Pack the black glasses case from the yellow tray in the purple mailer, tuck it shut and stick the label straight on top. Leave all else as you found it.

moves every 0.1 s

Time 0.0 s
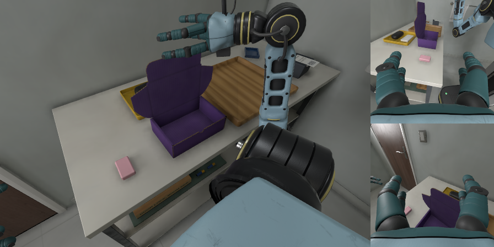C547 R497540354407520531532502595112t519434631i519566631m481566631r481434631e562601318 L418583273573520565568491427112t519566631i519434631m481434631r481566631e418606183 E447547

R500499499 L500500499
L498500495499499500500
L494500489498498501500
L486501478495495502500
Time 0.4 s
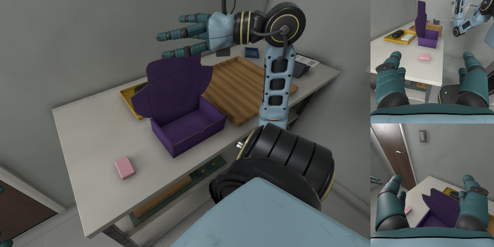C547 R497540355407520531532502595112t519434631i519566631m481566631r481434631e562601318 L416584271572521566569490428112t519566631i519434631m481434631r481566631e418606181 E447547

R501499498 L477502466492492503500
L470504456489489503500
L465505449487488504500
L463506447486488504500
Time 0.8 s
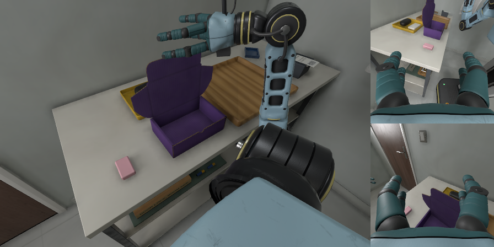C547 R497540355407520531532502595112t519434631i519566631m481566631r481434631e562601318 L406585258563532571578484439112t519566631i519434631m481434631r481566631e417604170 E447547

L462506446486488504500
L462506446486487504500
L461506446486487504500e501482466
L461507446486487504500e501482470
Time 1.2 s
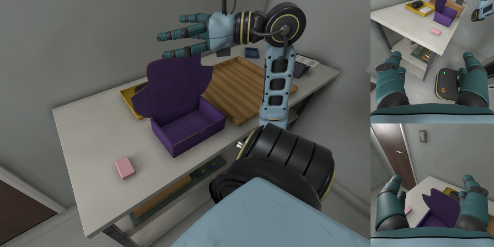C547 R497540355407520531532502595112t519434631i519566631m481566631r481434631e562601318 L392588240550546573586479454112t519566631i519434631m481434631r481566631e417598157 E447547

L461507446486487504500e501481473
L461507446485487504500e501478472
L462506445485488504500e500470468
L462505445486488505500e500469470
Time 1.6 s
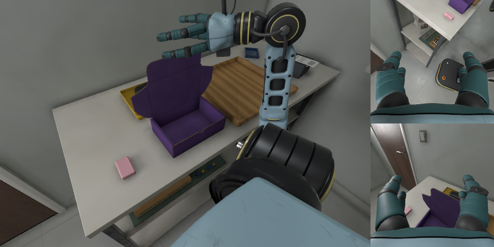C547 R497540355407520531532502595112t519434631i519566631m481566631r481434631e562601318 L379591222537560571593477471112t519566631i519434631m481434631r481566631e417591147 E447547

L462504445486488505500
L462503445486487504500
L462503445486487504500e500468479
L463501445486487504500e500468481
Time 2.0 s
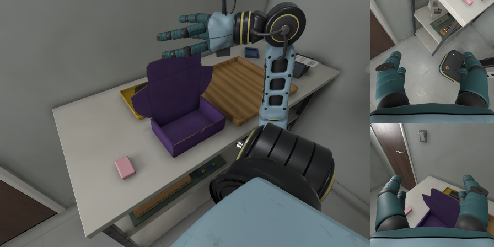C547 R497540355407520531532502595112t519434631i519566631m481566631r481434631e562601318 L367592206526570566597478486112t519566631i519434631m481434631r481566631e417581139 E447547

L464500444486488505500
L465498444486487505500
L466497443486487504500
L467496444486488504500
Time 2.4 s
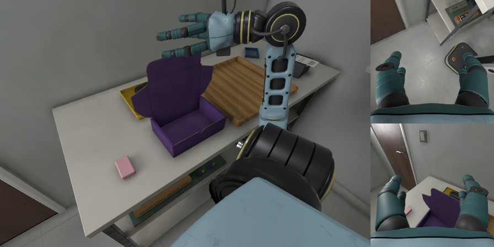C547 R497539355407520531532502595112t519434631i519566631m481566631r481434631e562601318 L355592188513581558598482503112t519566631i519434631m481434631r481566631e417572135 E447547

L469494446486488504500
L475494454488490504500
L482495465491492503500
L489497478
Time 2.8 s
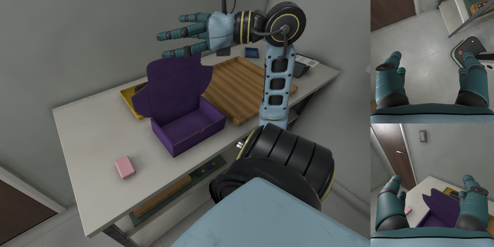C547 R497539355407520531532502595112t519434631i519566631m481566631r481434631e562601318 L345590171503588547598487517112t519566631i519434631m481434631r481566631e416564134 E447547

hold
L498499496
hold
L501499499
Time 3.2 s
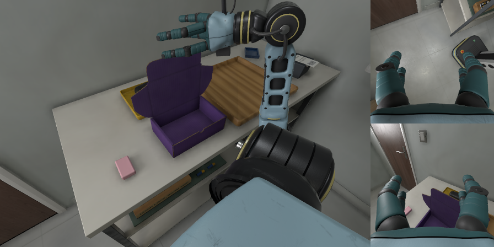C547 R497539355407520531532502595112t519434631i519566631m481566631r481434631e562601318 L344590169502589546598488519112t519566631i519434631m481434631r481566631e415562134 E447547

hold
hold
hold
B500500496
B501499490
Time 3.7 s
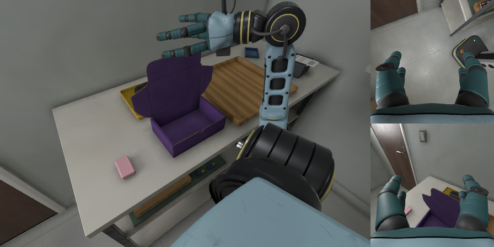C547 R497539355407520531532502595112t519434631i519566631m481566631r481434631e562601318 L344590169502589546598488519112t519566631i519434631m481434631r481566631e415562134 E447547

B502498482
B503497475
B503496468
B504495461
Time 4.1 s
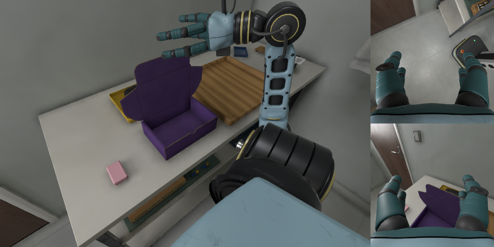C547 R497539355407520531532502595112t519434631i519566631m481566631r481434631e562601318 L344590169502589546598488519112t519566631i519434631m481434631r481566631e415562134 E447547

B504495454
B505494448
B506493443
B506492438
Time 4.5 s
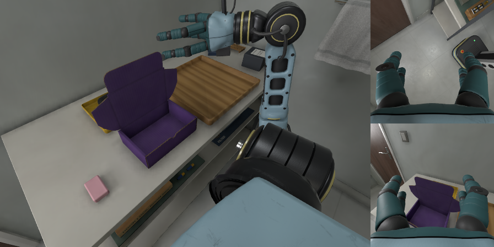C547 R497539355407520531532502595112t519434631i519566631m481566631r481434631e562601319 L344590169502589546598488519112t519566631i519434631m481434631r481566631e415562134 E447547

B506492433
B507492428
B508491424
B508491420
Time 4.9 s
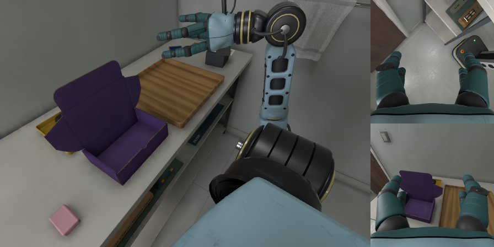C547 R497539355407520531532502595112t519434631i519566631m481566631r481434631e565601318 L344590169502589546598488519112t519566631i519434631m481434631r481566631e413562138 E447547

B507490417
B507490415
B508489414
B509490413
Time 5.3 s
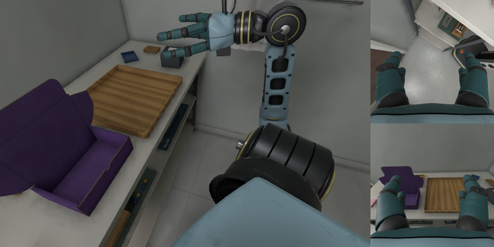C547 R497539355407520531532502595112t519434631i519566631m481566631r481434631e565601317 L344590169502589546598488519112t519566631i519434631m481434631r481566631e413562138 E447547

B509489412
B508489412
B508489413
B508490414
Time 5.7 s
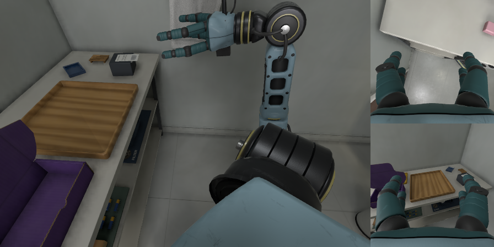C547 R497539355407520531532502595112t519434631i519566631m481566631r481434631e566601317 L344590169502589545598488519112t519566631i519434631m481434631r481566631e413562138 E447547

B508490416
B507491418
B507491421
B507491425
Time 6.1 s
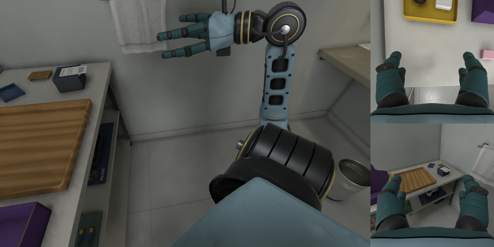C547 R497539355407520531532502595112t519434631i519566631m481566631r481434631e562601318 L344590169502589545598488519112t519566631i519434631m481434631r481566631e415562134 E447547

B507491429
B506492434
B506493439
B506494445
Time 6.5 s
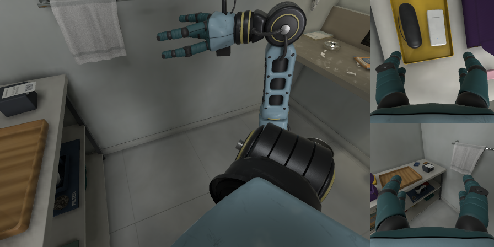C547 R497539355407520531532502595112t519434631i519566631m481566631r481434631e562601318 L344590169502589545598488519112t519566631i519434631m481434631r481566631e415562134 E447547

B505494450
B504495456
B503496463
B503497470
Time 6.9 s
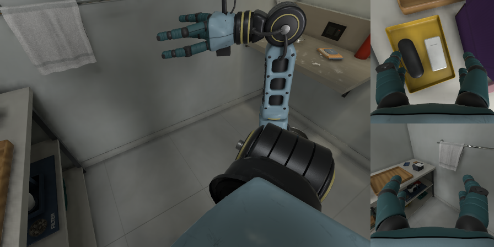C547 R497539355407520531532502595112t519434631i519566631m481566631r481434631e563601318 L344590169502589545598488519112t519566631i519434631m481434631r481566631e414562135 E447547

B502497477
B502498484
B501499492
hold
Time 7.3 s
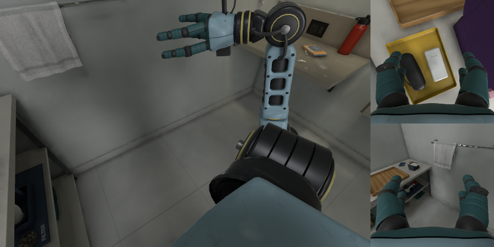C547 R497539355407520531532502595112t519434631i519566631m481566631r481434631e562601318 L344590169502589545598488519112t519566631i519434631m481434631r481566631e415562134 E447547

hold
hold
hold
hold
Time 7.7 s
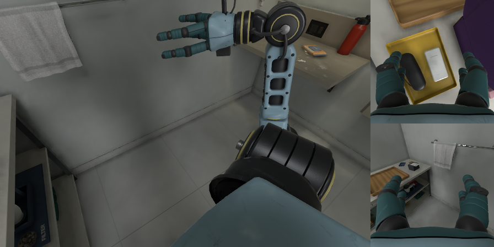C547 R497539355407520531532502595112t519434631i519566631m481566631r481434631e562601318 L344590169502589546598488519112t519566631i519434631m481434631r481566631e415562134 E447547

E502500
E514500
E538500
E569500
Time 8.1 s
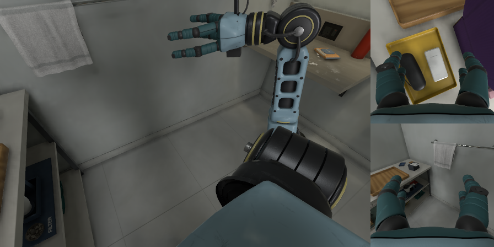C547 R503539355409520535536502593112t519434631i519566631m481566631r481434631e566601315 L341590177504589545598488514112t519566631i519434631m481434631r481566631e411562138 E450547

E601500
E628500
E649500
E661500
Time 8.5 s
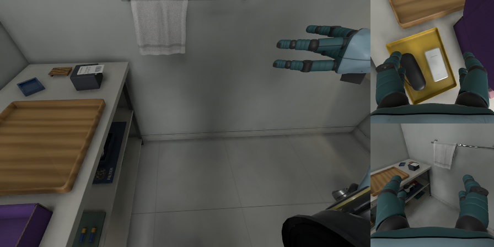C547 R571539334441520578580502559112t519434631i519566631m481566631r481434631e603601267 L339590270528589536591488459112t519566631i519434631m481434631r481566631e377562200 E482547

E665500
E658500
E643500
E619500
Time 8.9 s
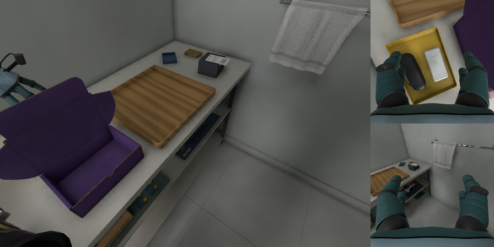C547 R622539270501520598600502498112t519434631i519566631m481566631r481434631e607601197 L398590360544589512547488413112t519566631i519434631m481434631r481566631e386562282 E520547

E589500
E555500
hold
hold
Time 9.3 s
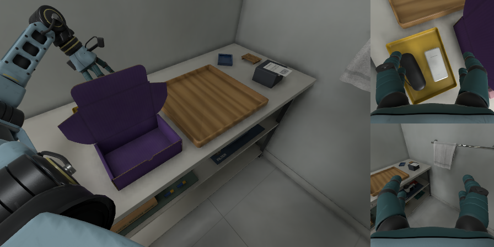C547 R628539240524520595597502475112t519434631i519566631m481566631r481434631e596601173 L433590381546589501525488404112t519566631i519434631m481434631r481566631e403562307 E534547

hold
hold
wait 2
Rt500504500i500496500m500496500r500504500 L497502501501498503500t500495500i500505500m500505500r500495500
Rt500505500i500495500m500495500r500505500 L493505503502495507500t500488500i500512500m500512500r500488500
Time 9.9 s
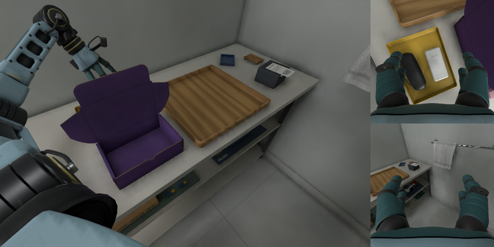C547 R628539239526520595596502473112t519436631i519564631m481564631r481436631e596601172 L434590382544590501525489404111t519564631i519436631m481436631r481564631e404562309 E534547

L486509507503489513500t500488500i500512500m500512500r500488500
Rt500504500i500496500m500496500r500504500 L479513511505485518500t500489500i500511500m500511500r500489500
Rt500501500i500498500m500498500r500502500 L474517515506481522500t500489500i500511500m500511500r500489500
Rt500507501i500489502m500489502r500511502 L473520517507479525500t500499500i500502500m500502500r500498500
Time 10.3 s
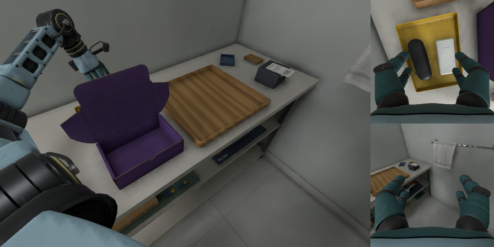C547 R628539239526520595596502473103t519440631i519559631m481559631r481441631e596601172 L427595387524596512542501409083t519549631i519450631m481450631r481550631e403564308 E534547

Rt500503501i500496501m500496501r500504501 L476522516507479525500t500493500i500511501m500511501r500489501
Rt500510501i500486502m500486502r500514502 L480523514507480524500t500496500i500504500m500504500r500496500
Rt500501500i500498500m500498500r500502500 L486521510506484519500t500496500
Rt500507501i500489501m500489501r500511501 L492516506505489514500
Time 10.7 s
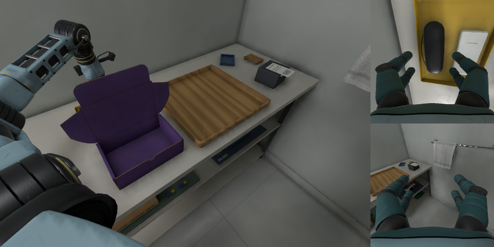C547 R628539239526520594596502473087t519447632i519550633m481550633r481450633e596601172 L420603392495598521558520421074t519545631i519455632m481455632r481545632e403562307 E534547

Rt500494499i500508498m500508498r500492498 L496509502503494508500t500492500i500512500m500512500r500488500
Rt500495499 L499504500t500500499i500499500m500499500r500501500
Lt500493500i500509500m500509500r500491500
Lt500504500i500496499m500496499r500504499
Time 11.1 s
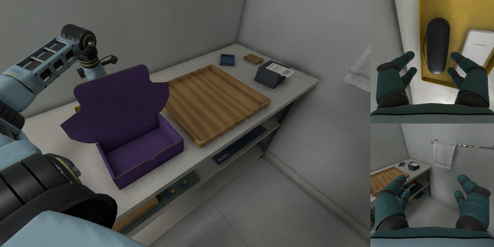C547 R628539239526520595596502473098t519443632i519556632m481556632r481444632e596601172 L419605392489597522560524424065t519541631i519460632m481460632r481540632e403562307 E534547

hold
hold
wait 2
R500500498 Li500499500m500499500r500501500
R500499497 L500498499
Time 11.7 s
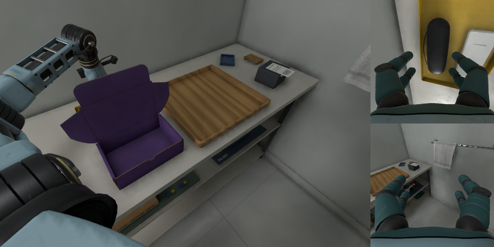C547 R628539239526520595596502473099t519443631i519558631m481558631r481442631e596601172 L419605392490597522560524424072t519545631i519456631m481456631r481544631e403562307 E534547

hold
hold
hold
Rt500505500i500495500m500495500r500505500 L500504499
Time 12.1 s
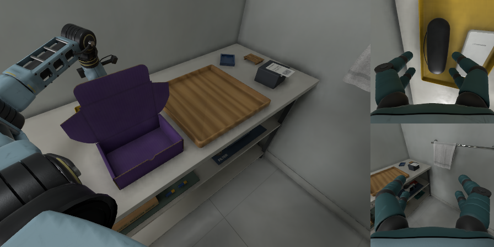C547 R628539238526520595596502473099t519443631i519558631m481558631r481442631e596601172 L419604392490597522560524424073t519545631i519456631m481456631r481544631e403562308 E534547

Rt500503500i500498500m500498500r500502500 L501509499
Rt500507501i500488502m500488502r500512502 L502518500
Rt500504500i500496500m500496500r500504500 L502523501
L502526501500501500500
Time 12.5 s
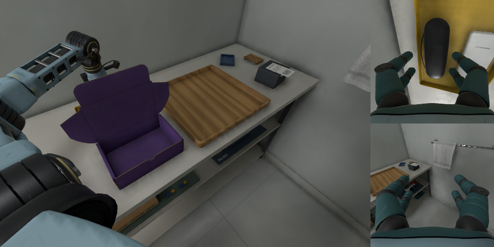C547 R628539238526520595596502473086t519449632i519550632m481550632r481450632e596601172 L420609393489597522560524424073t519545631i519456631m481456631r481544631e403562308 E534547

Rt500502499i500499499m500499499r500501499 L501525501
Rt500503499i500498499m500498499r500502499 L501522501
Ri500497499m500497499r500503499 L500518501
Rt500506500i500491500m500491500r500509500 L499514501
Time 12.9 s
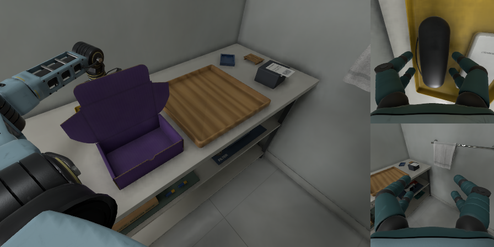C547 R628539238526520595596502473079t519452631i519548631m481548631r481452631e596601172 L420618393490597522559524423073t519545631i519456631m481456631r481544631e403562308 E534547

Rt500501500i500499500m500499500r500501500 L499512500t500495500i500506500m500506500r500494500e502506502
L499508500t500489500i500512500m500512500r500488500
Ri500502500m500502500r500498500 L500506500t500489500i500512500m500512500r500488500
Lt500489500i500512500m500512500r500488500
